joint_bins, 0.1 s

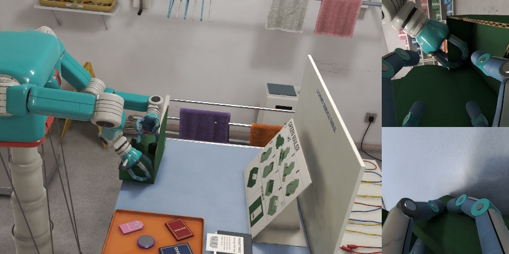R joints 89 23 -119 102 37 -71 1, 483 -122 35, 66 -16 -73, -35 80 -49, 11, tips 0 -11 122, 12 0 122, 0 13 119, -14 0 122. L joints 34 14 -14 62 101 -85 -46, 471 56 104, -17 -97 -17, -64 24 -73, 78, tips 0 46 123, 46 0 123, 0 -45 123, -46 0 123. Torso joints 560. Base. Camera 481 -1591 1087, 9 87 -49, 99 -5 9

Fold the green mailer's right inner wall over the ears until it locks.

128 128 128 128 128 128 128 23 128 125 129 132 128 130 128 131 129 124 128 130 128 128 128 128 128 128 128 173 128 128 128 128 128 128 128 128 128 128 128 128 128 128 128 128
